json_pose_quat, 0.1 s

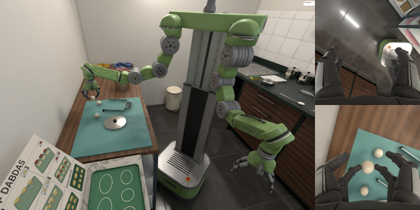R 403 -671 114, -10 -33 -94, -95 32 -1, 86, tips 18 -51 146, 18 51 147, -18 24 148, -18 -24 147. L 343 453 84, 0 0 -100, 0 -100 0, 126, tips 18 74 147, 18 -74 147, -18 -74 147, -18 74 147. Base. Camera 926 346 708, -68 -50 -54, -61 79 3
{"right": {"position": [0.403, -0.671, 0.114], "rotation": [0.137, 0.574, -0.801, 0.105], "gripper": 0.086, "thumb": [0.018, -0.051, 0.146], "index": [0.018, 0.051, 0.147], "middle": [-0.018, 0.024, 0.148], "ring": [-0.018, -0.024, 0.147]}, "left": {"position": [0.343, 0.453, 0.084], "rotation": [0.000, -1.000, 0.000, 0.001], "gripper": 0.126, "thumb": [0.018, 0.074, 0.147], "index": [0.018, -0.074, 0.147], "middle": [-0.018, -0.074, 0.147], "ring": [-0.018, 0.074, 0.147]}, "base": [0.000, 0.000, 0.000]}

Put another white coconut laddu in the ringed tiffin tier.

{"right": {"position": [0.340, -0.687, 0.132], "rotation": [0.150, 0.507, -0.845, 0.088], "thumb": [0.019, -0.052, 0.146], "index": [0.018, 0.050, 0.147], "middle": [-0.018, 0.020, 0.147], "ring": [-0.018, -0.021, 0.147]}, "left": {"position": [0.343, 0.453, 0.083]}}
